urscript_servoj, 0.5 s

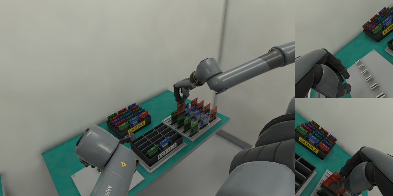R joints 76 50 -86 110 39 -58 79, 608 -7 177, 8 2 -100, 96 26 8, 0, tips 16 40 123, 24 53 125, 6 53 124, -13 42 57. L joints -50 82 25 137 36 -49 62, 435 418 177, 7 2 -100, -97 -24 -8, 10, tips 16 -34 123, 25 -60 124, 6 -60 124, -13 -40 67. Torso joints 689. Camera 1 404 643, 79 -32 -52, -42 -90 -9
servoj([1.3204, 0.8780, -1.5039, 1.9181, 0.6740, -1.0153, 1.3778]) # right
rq_move(255) # right
set_thumb([0.016, 0.040, 0.123]) # right
set_index([0.024, 0.053, 0.125]) # right
set_middle([0.006, 0.053, 0.124]) # right
set_ring([-0.013, 0.042, 0.057]) # right
servoj([-0.8802, 1.4276, 0.4387, 2.3847, 0.6308, -0.8501, 1.0856]) # left
rq_move(230) # left
set_thumb([0.016, -0.034, 0.123]) # left
set_index([0.025, -0.060, 0.124]) # left
set_middle([0.006, -0.060, 0.124]) # left
set_ring([-0.013, -0.040, 0.067]) # left
set_torso([0.689])

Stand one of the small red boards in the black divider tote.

servoj([1.3183, 0.6960, -1.5430, 2.0041, 0.5578, -1.2076, 1.5713]) # right
set_thumb([0.019, 0.058, 0.117]) # right
set_index([0.023, 0.044, 0.121]) # right
set_middle([0.006, 0.045, 0.120]) # right
set_ring([-0.013, 0.041, 0.058]) # right
servoj([-0.8769, 1.4301, 0.4304, 2.3829, 0.6247, -0.8477, 1.0908]) # left
rq_move(231) # left
set_middle([0.006, -0.059, 0.124]) # left
set_torso([0.691])
